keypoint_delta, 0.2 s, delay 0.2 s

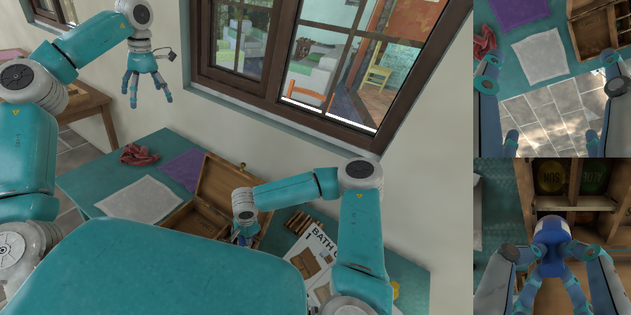R 100 685 462, 15 97 21, -16 -19 97, 19, tips 0 -17 122, 18 0 123, 0 15 122, -15 0 123. L -243 305 666, 0 100 0, 98 0 -20, 126, tips 0 73 123, 73 0 123, 0 -73 123, -73 0 123. Base. Camera 811, 6 61 79, 100 -10 0

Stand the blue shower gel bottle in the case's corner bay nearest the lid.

R499510500499498514503503485t500514493i480497489m500481489r514496493 L500500500 B500500500
